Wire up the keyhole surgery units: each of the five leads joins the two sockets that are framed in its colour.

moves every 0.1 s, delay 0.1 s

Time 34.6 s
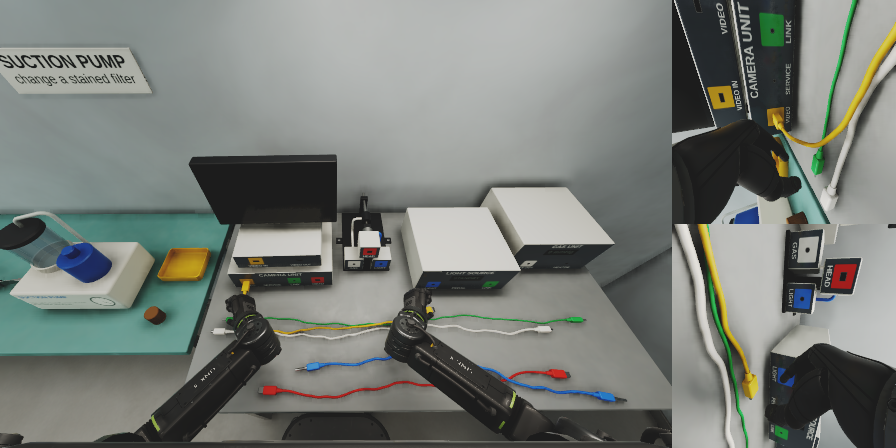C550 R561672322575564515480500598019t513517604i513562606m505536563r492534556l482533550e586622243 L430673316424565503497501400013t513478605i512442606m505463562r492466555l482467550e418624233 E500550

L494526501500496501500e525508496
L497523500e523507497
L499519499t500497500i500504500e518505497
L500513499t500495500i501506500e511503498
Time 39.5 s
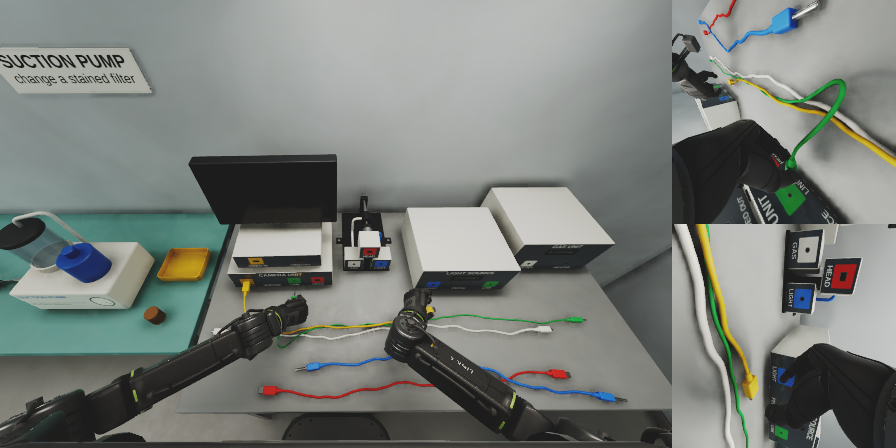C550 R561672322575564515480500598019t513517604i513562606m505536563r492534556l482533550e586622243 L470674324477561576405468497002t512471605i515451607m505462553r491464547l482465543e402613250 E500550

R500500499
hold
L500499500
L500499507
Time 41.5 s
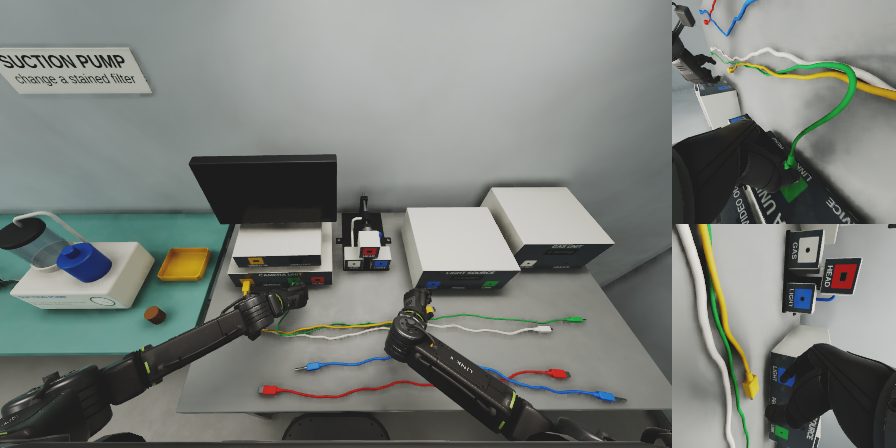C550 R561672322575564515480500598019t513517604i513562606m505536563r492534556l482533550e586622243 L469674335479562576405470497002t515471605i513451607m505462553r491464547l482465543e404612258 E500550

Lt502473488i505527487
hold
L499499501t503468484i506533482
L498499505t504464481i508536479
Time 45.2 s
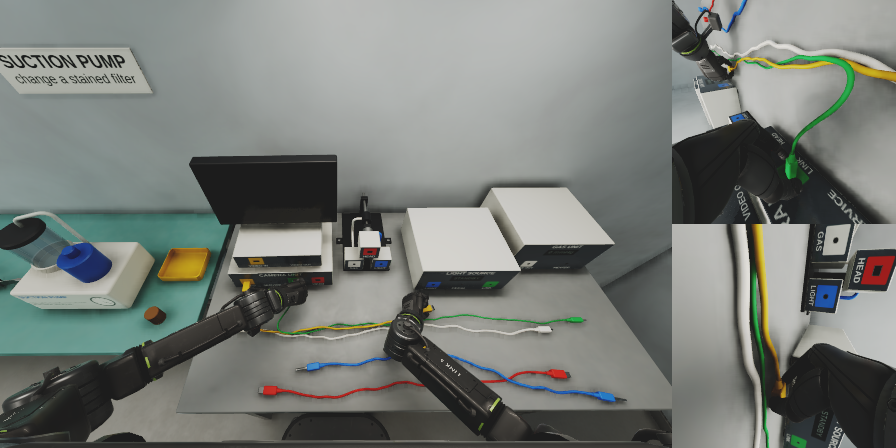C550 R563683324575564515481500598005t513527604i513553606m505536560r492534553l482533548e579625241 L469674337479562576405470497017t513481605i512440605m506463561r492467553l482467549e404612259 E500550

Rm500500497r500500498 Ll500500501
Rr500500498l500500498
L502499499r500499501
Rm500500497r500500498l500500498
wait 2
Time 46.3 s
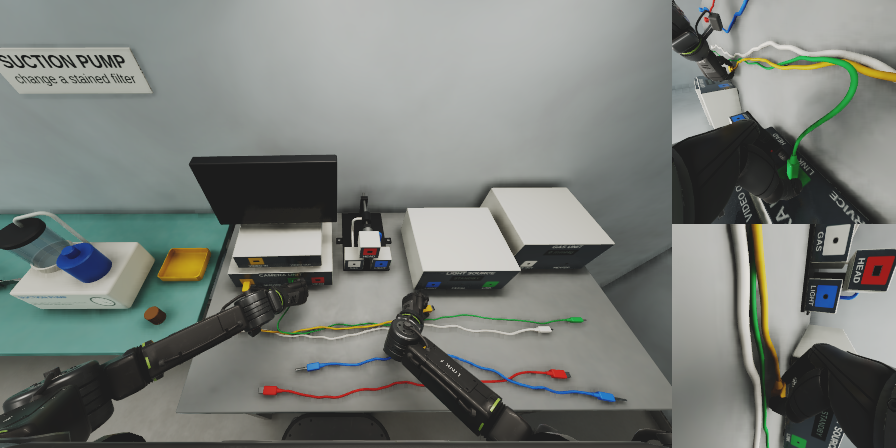C550 R563683324575564514481500598006t512527604i513552606m505538553r492534548l482534543e579625241 L469673336479562576405470497016t513481605i513440605m506463562r492466555l482467550e404612259 E500550

R494463499t502515495i503480493r500501499l500501499e494503484 L508473469
R492451498500497500500t502510497i502486495e498501484 L507464462500499500500
R491440498500493500500t502513496i502484494e509497489 L501457457500496498500
R488435498500489500500t502516495i501482493r499501500e516494495 L488457459500491496500
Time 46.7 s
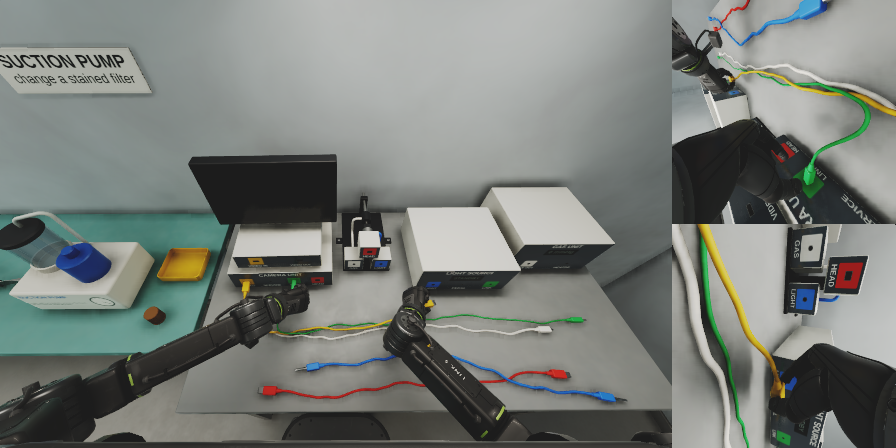C550 R561671324575565515479501598007t513525604i514552606m505538553r492535547l482535543e578625237 L471664326478562576405470497016t513481605i513440605m506463562r492466555l482467550e401611254 E500550

R483434498500486500500t502519494i502480493e518493500 L469464464501486494500
R472441498500483499500t503521493i504479492 L452473471502483493500
R458452498501481499500t503523491i505477490r500501500 L441480476502480492500
R446467497501479499500t503524491i505475489 L436484479503479491500
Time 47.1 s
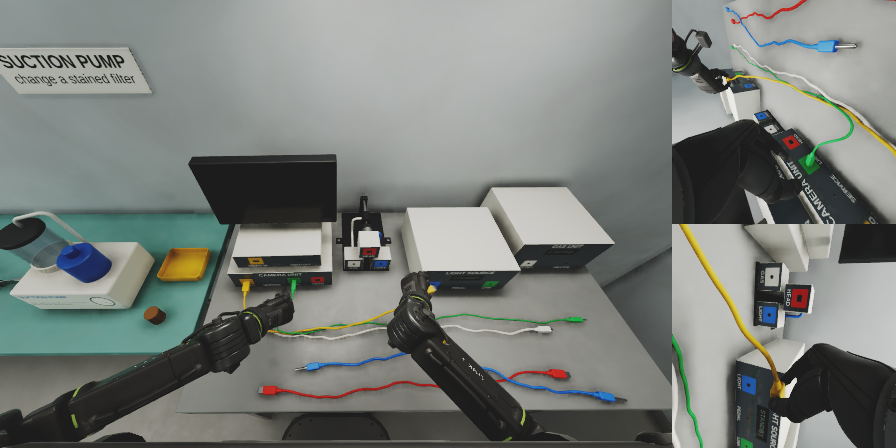C550 R554651324571565527464501593006t513526604i513551606m505538553r491536547l482535542e582624236 L461653315471563572404477482016t513481605i513440605m506463562r492466555l482467550e392606243 E500550

R438481497500478500500 L435486480503477491500e469457463
R435491497500477500500t503523491 L435487481504477491500
R435497497500476501500 L435487481505477492500
R436499497500475501500 L437487481505479492500
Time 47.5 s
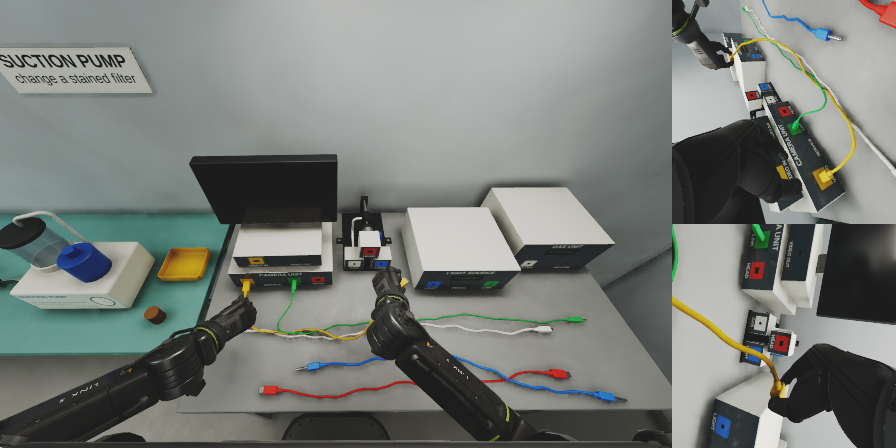C550 R535644324563564544443501582006t513526605i513551606m505538553r491536547l482535542e579625239 L440648309461564566410488458016t513481605i513440605m506463562r492466555l482467550e382592231 E500550

R437500497500475501500 L439487482505481493500
R438500497500475501500e485502519 L444488483505484495500
R438501497500476501500e485501521 L451490486504487496500e490457488
R438500498500476501500 L460492488503491498500e503482463
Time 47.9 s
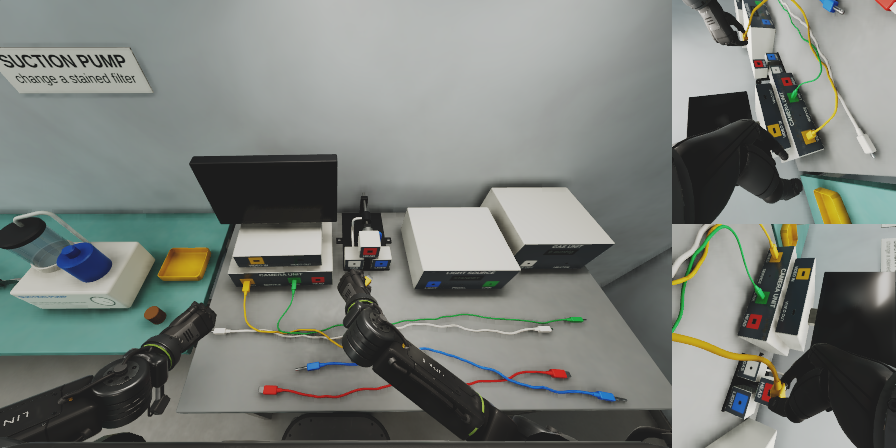C550 R513644324549564559423501563006t513526604i513551606m505538553r491536547l482535542e573627244 L420645303453565560420497441016t513481605i513440605m506463562r492466555l482467550e375574224 E500550

R438501498500475501500 L466493490502494499500e519507438
R437500497500475501500 L474494491e524517437
R436500497500475501500 L484495493e519514458
R435500498500476501500 L493497496e510507481
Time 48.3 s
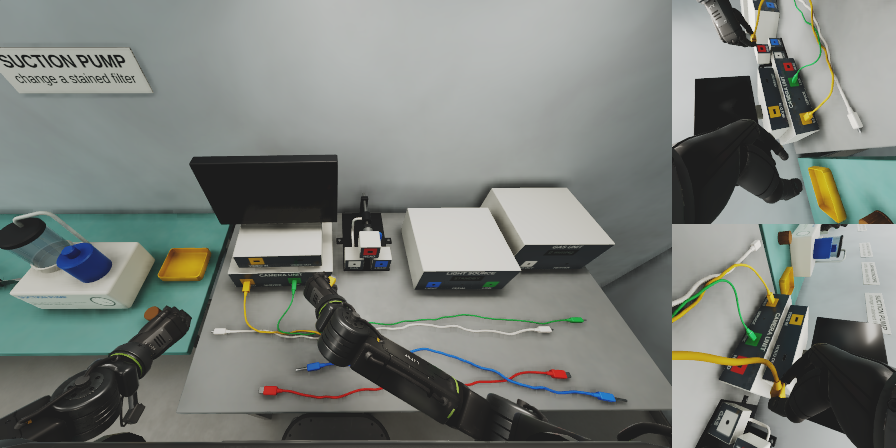C550 R492644323531564570408500540006t513526604i513551606m505538553r491536547l482535542e567627251 L410643300451565558424500436016t513481605i513440605m506463562r492466555l482467550e378572210 E500550

R434500500500477501500
R433501500499478501500
R433502500499480501500
R435504499499482501500
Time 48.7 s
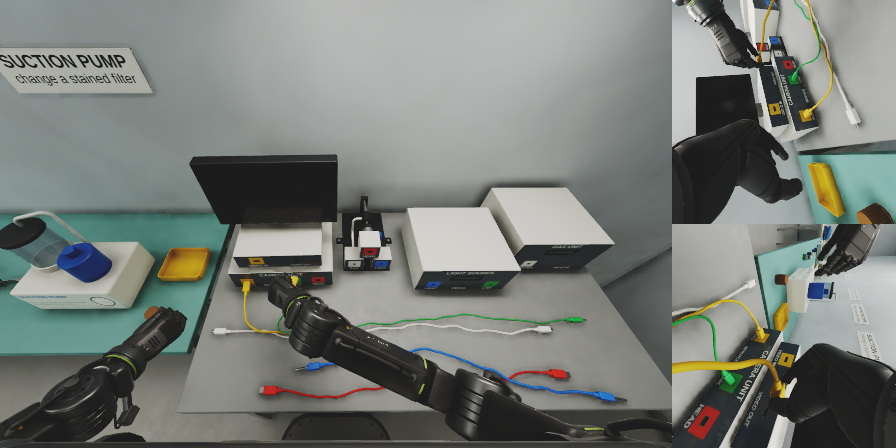C550 R470645323513564576401500516006t513526604i513551606m505538553r491536547l482535542e558626260 L409642300450564558424500435016t513481605i513440605m506463562r492466555l482467550e381574205 E500550

R439506499500484501500
R449509504500488501500e467485527
R461514510500492501500e474483529
R476516516e483482530
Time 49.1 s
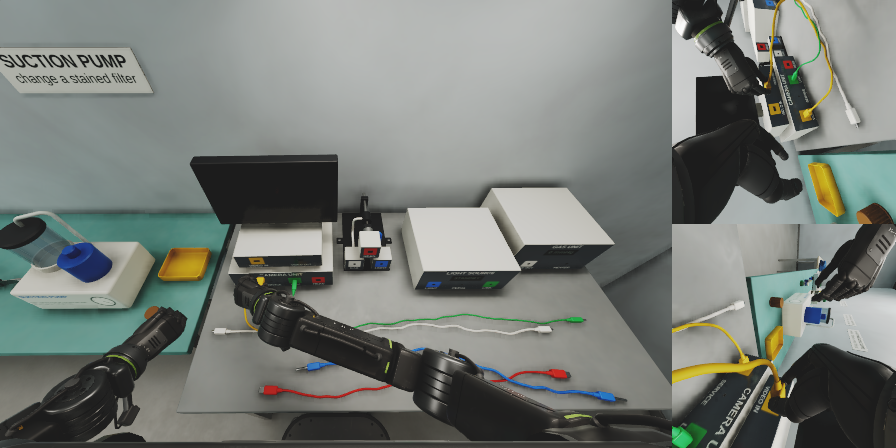C550 R450647324500564577400500500006t513526604i513551606m505538553r491536547l482535542e546622268 L409642300450564558424500435016t513481605i513440605m506463562r492466555l482467550e381574205 E500550

R488517519e490483527
R497513516e495487521
R500508510e498492513
Rt502520493i504479491e499496506
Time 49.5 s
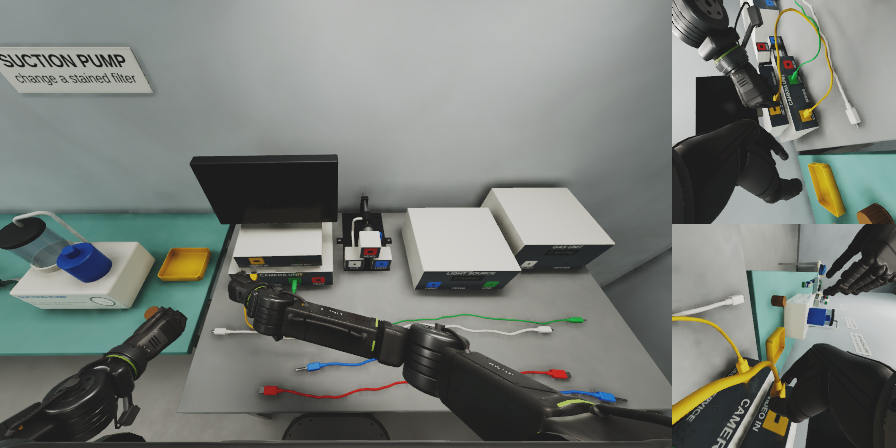C550 R446652329498564577400500497006t513526604i513551606m505538553r491536547l482535542e541617276 L409642299450564558424500435016t513481605i513440605m506463562r492466555l482467550e381574205 E500550

Rt501513496i503485495
Rt501512497i502488496
hold
hold
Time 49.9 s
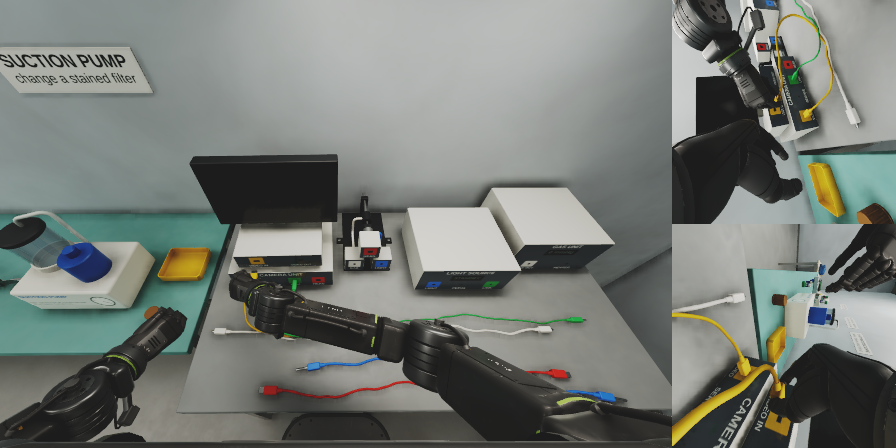C550 R445652330498564577400500497007t512525605i513551606m505538553r491536547l482535542e541616278 L409642300450564558424500435016t513481605i513440605m506463562r492466555l482467550e381574205 E500550

Rt502513496
hold
R501498503499499500500
R501498509499499499500e499489515
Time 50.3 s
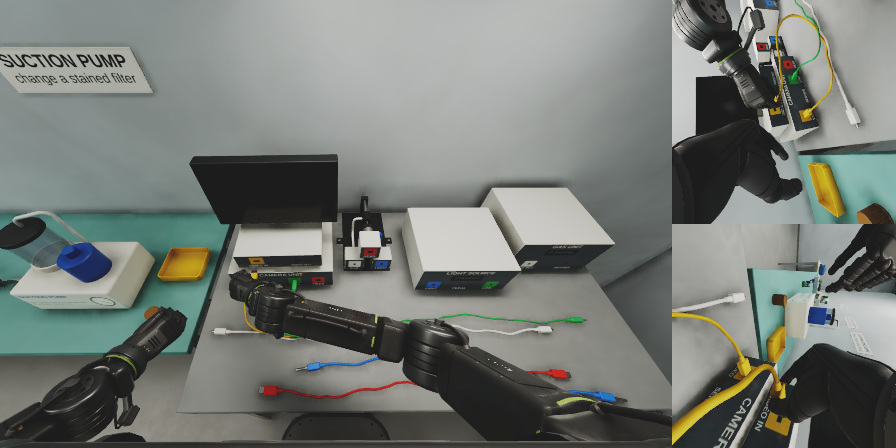C550 R445652330498564576400500497007t512525605i513552606m505538553r491536547l482535542e541616278 L409642300450564558424500435016t513481605i513440605m506463562r492466555l482467550e381574205 E500550

R501498514498499499500e499484521
R501498515e498483521
R501498513e498485517
R501498511e498488514
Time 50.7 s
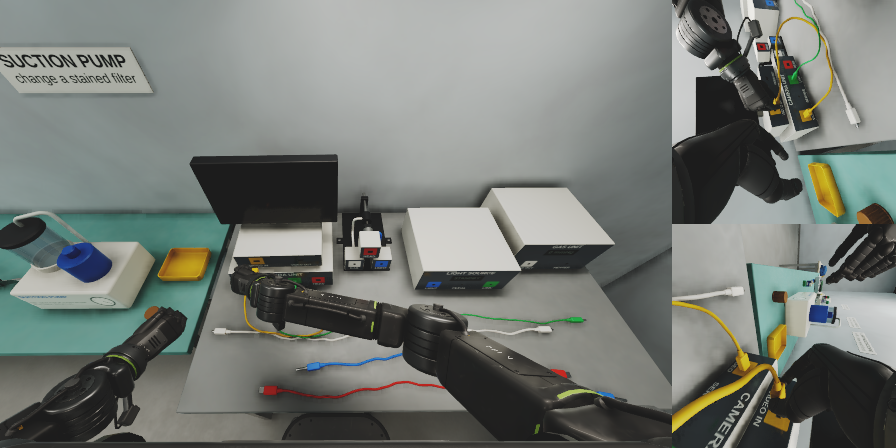C550 R445652334498566575400501496007t512525605i513552606m505538553r491536547l482535542e541612283 L409642300450564558424500435016t513481605i513440605m506463562r492466555l482467550e381574205 E500550

R501499508e498490512
R501499507e498491510
R501499506e498491509
R501499505e498491509
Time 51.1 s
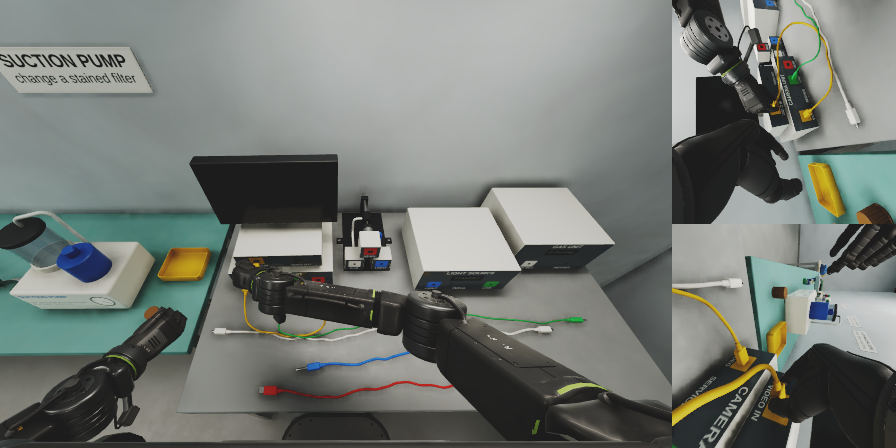C550 R445652337498566575400501496007t512525605i513552606m505538553r491536547l482535542e541609287 L409642299450564558424500435016t513481605i513440605m506463562r492466555l482467550e381574205 E500550

R501499505
R501499505t501515495i502485495
R502499505t501517494i503483494
R502500504500500499500t501519493i503481493
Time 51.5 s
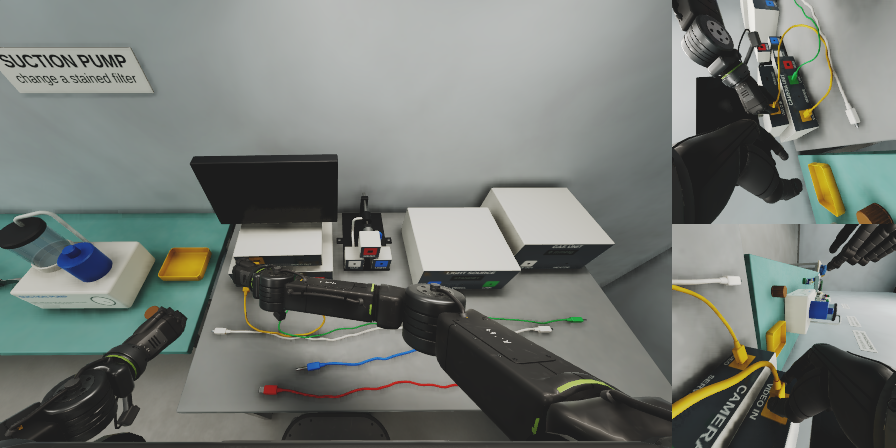C550 R445652339497566575400501496007t514525605i513551606m505538553r491536547l482535542e540606290 L409642300450564558424500435016t513481605i513440605m506463562r492466555l482467550e381574205 E500550

R502500504t501521492i504479491
Rt500523491i504477490
R502500503500500500500t501524491i505476490
Rt500523491
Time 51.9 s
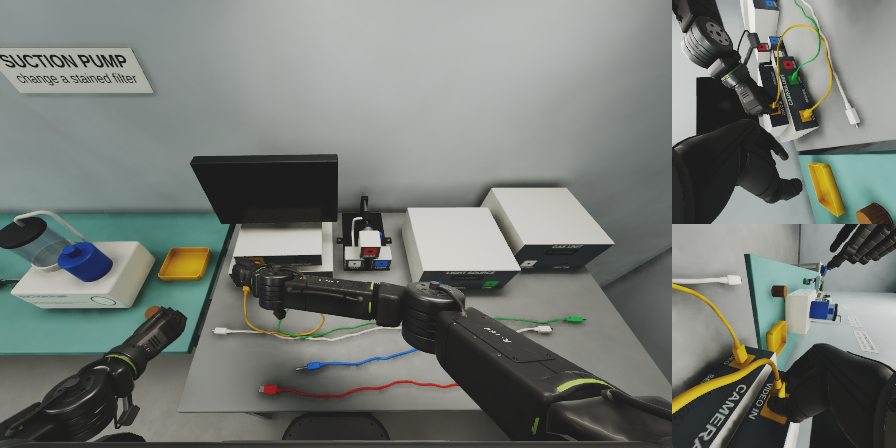C550 R445652339498566575400501496006t515526604i514551606m505538553r491536547l482535542e540606291 L409642300450564558424500435016t513481605i513440605m506463562r492466555l482467550e381574205 E500550

hold
hold
R504500507t501527489i506472487
R505499510t502532484i507467482
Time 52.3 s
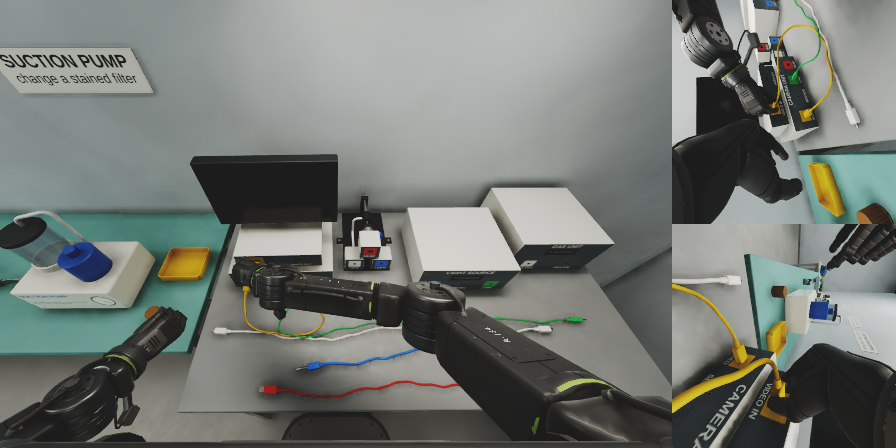C550 R445652339497566575400501495006t515526604i513551606m505538553r491536547l482535542e540606291 L409642300450564558424500435016t513481605i513440605m506463562r492466555l482467550e381574205 E500550

R505499512t501533483i507467481
R505500513i507466481
R505500513t501532484
R505501514
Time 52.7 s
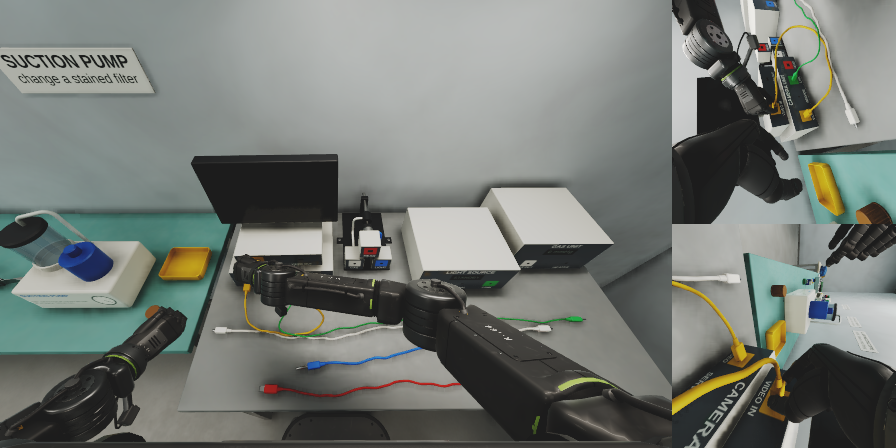C550 R445651341497566575400501495005t515527604i514552606m505538553r491536547l482535542e540605292 L409642300450564559424500435016t513481605i513440605m506463562r492466555l482467550e381574206 E500550

R505501515
R504502515
R504503516
R503503515
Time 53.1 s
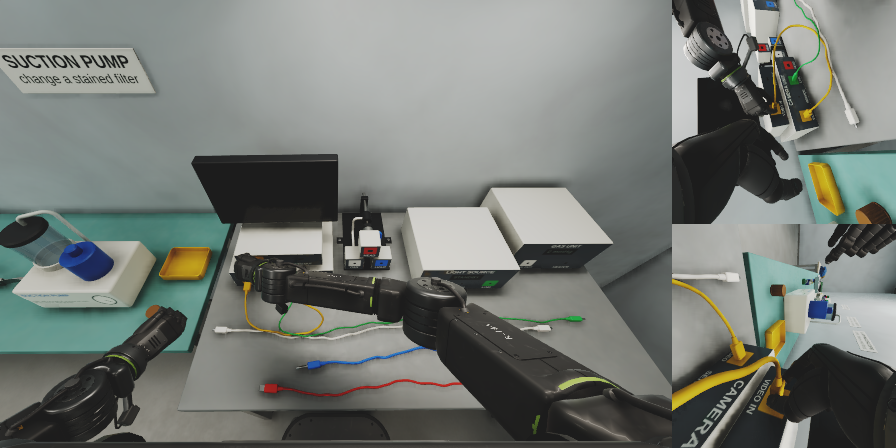C550 R445651342497567575400501495005t516527604i514552606m505538553r491536547l482535542e540605293 L409642300450564559424500435016t513481605i513440605m506463562r492466555l482467550e381574207 E500550

hold
hold
hold
R503502507t500531485
R503501502t500530486i506467482
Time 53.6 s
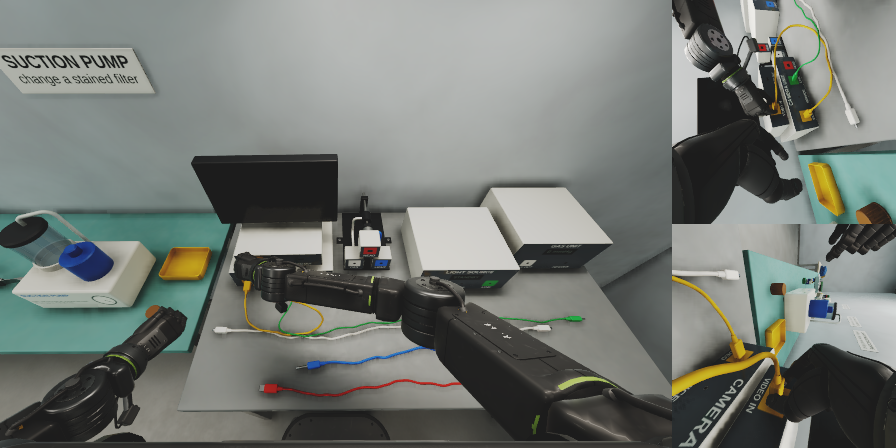C550 R445651343497567575400501495005t517527604i514551606m505538553r491536547l482535542e540604293 L409642300450564559424500435016t513481605i513440605m506463562r492466555l482467550e381574207 E500550

R502501499t499529487i505468483
R502500498t499522491i504475489
Rt500508498i501491498
Rt501500500i500501500
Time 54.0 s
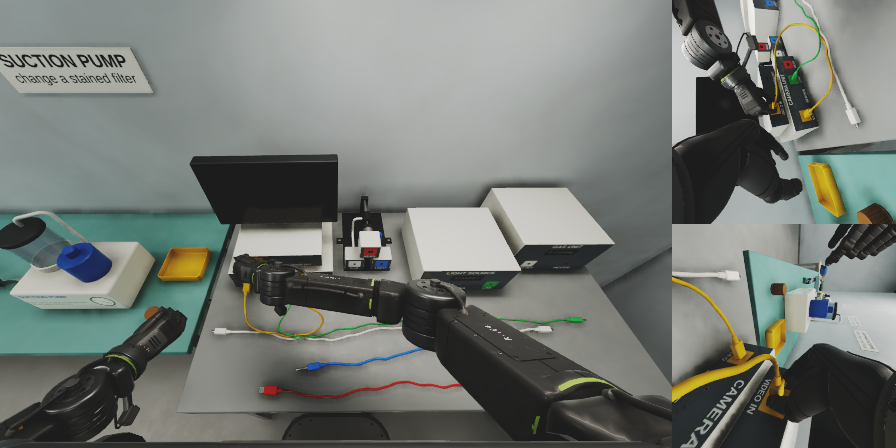C550 R445651340497566575400501495006t516526604i513552606m505538553r491536547l482535542e540605291 L409642300450564558424500435016t513481605i513440605m506463562r492466555l482467550e381574205 E500550

Rt501499500
R502500497t500498499i500501499
R501500491501501501500i500501499
R502501484t500495500i500506500m500500501r500499501l500499501
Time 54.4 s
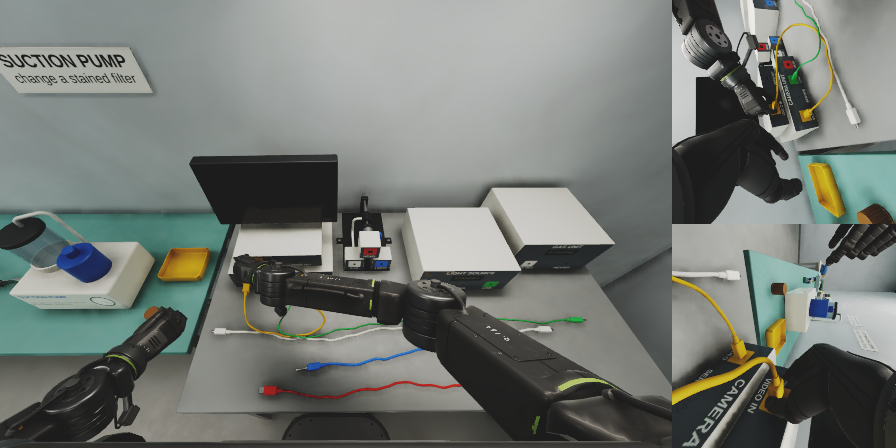C550 R445651340498566575400501496010t517524604i513554606m505538553r491536547l482535542e540605291 L409642300450564558424500435016t513481605i513440605m506463562r492466555l482467550e381574205 E500550

R502502480502501501500t498493500i500507499m500499505r500500503
R502502480t497494501i500504500m500498506r500499504l500499503 L501499498
R501502486t497499500m500499506l501498504
R501501492t498502500m500500505r500498504l501499505
